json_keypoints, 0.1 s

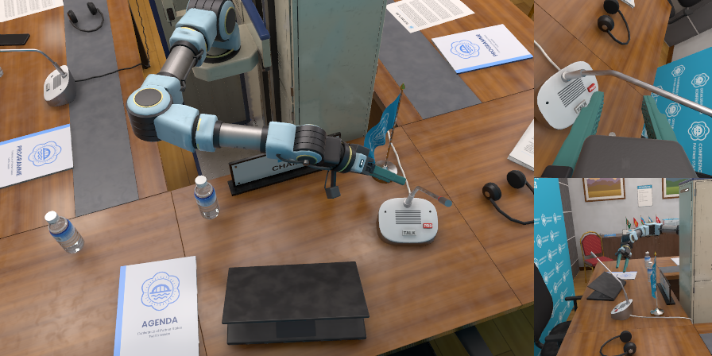R 749 156 1005, 23 79 -57, 74 24 63, 41. Camera 1303 -262 1893, -59 12 -80, 29 95 -7
{"arm": {"points": [720.8, 61.8, 1073.8, 726.0, 149.0, 986.0, 771.2, 163.5, 1024.3]}}

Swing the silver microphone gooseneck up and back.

{"arm": {"points": [726.3, 64.7, 1047.6, 718.5, 155.7, 964.0, 771.3, 166.1, 992.7]}}
